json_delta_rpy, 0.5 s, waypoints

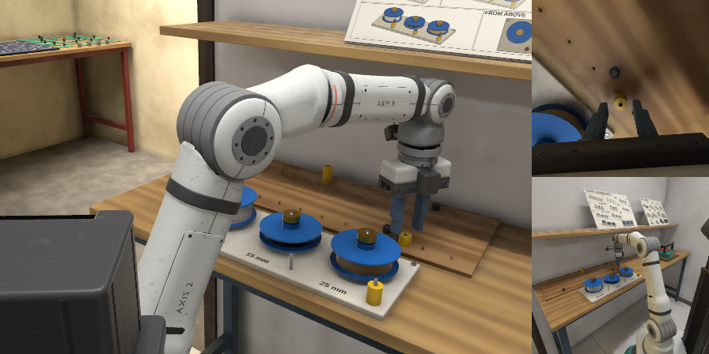R 341 -449 39, 0 0 -100, 27 -96 0, 35. Base. Camera -397 -123 438, 92 -9 -38, -9 -100 3

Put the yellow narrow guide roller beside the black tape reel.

{"arm": {"position": {"x": -0.9, "y": -0.2, "z": -19.0}}, "base": {"forward": 0.3, "left": 0.0, "turn_left": 0.0}}
